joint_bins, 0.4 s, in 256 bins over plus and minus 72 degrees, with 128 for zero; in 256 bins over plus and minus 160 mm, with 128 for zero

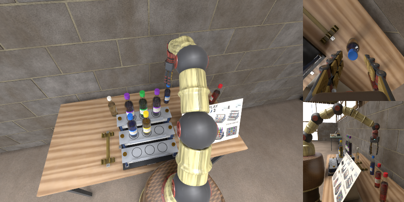R joints 30 35 20 63 0 62 -61, 662 -361 1003, 0 0 -100, 51 -86 0, 54. Torso joints 229. Base. Camera 46 149 1716, 55 -31 -77, -50 -87 0

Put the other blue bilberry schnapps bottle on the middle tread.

128 129 130 129 128 124 129 104 128 128 128 128
